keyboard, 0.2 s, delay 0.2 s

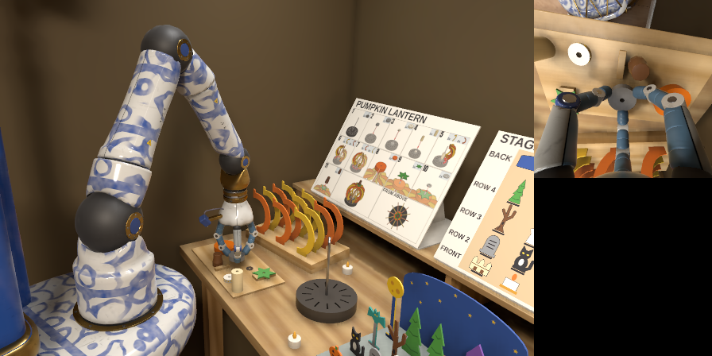R -75 579 1083, 1 100 0, -12 0 99, 35, tips 0 -27 146, 21 12 146, -22 13 146. Base. Camera 616, 0 33 95, 100 -1 0

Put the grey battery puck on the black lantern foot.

> d28 r29 s23 x15 thumb 0 -1 0 index 2 0 0 middle -2 0 0
